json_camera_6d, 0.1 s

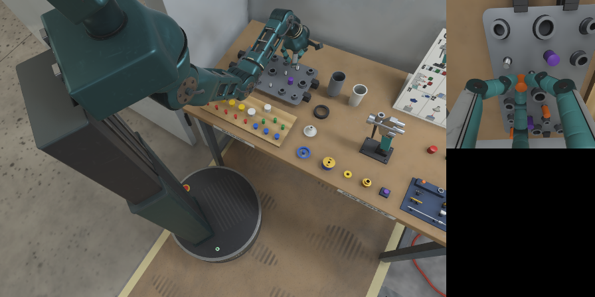R 284 -357 1132, 12 43 90, -90 42 -9, 11, tips 0 -14 152, 13 8 152, -12 7 152. Base. Camera 981, -13 -42 -90
{"arm": {"position": [0.284, -0.357, 1.132], "rotation": [0.418, 0.796, -0.437, -0.901, 0.425, -0.088], "gripper": 0.011, "thumb": [0.000, -0.014, 0.152], "index": [0.013, 0.008, 0.152], "middle": [-0.012, 0.007, 0.152]}, "base": [0.000, 0.000, 0.000]}

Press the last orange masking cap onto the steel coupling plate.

{"arm": {"position": [0.306, -0.368, 1.134], "rotation": [0.365, 0.823, -0.435, -0.923, 0.382, -0.051], "gripper": 0.000, "thumb": [0.000, -0.006, 0.148], "index": [0.003, 0.002, 0.146], "middle": [-0.001, 0.001, 0.146]}, "base": [0.000, 0.000, 0.000]}
